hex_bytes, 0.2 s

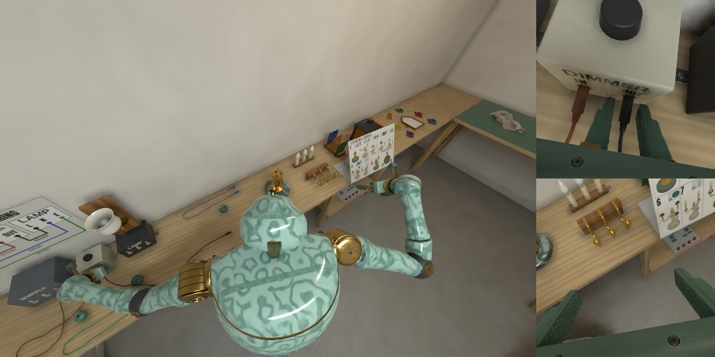R 496 742 551, -15 77 62, 97 1 22, 110. L -821 999 224, -31 81 49, 84 -1 55, 27. Base. Camera 1048, 0 78 62, 100 1 0

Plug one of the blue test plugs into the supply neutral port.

80080080080080080000080281C7547FD80D7FEC23800800800
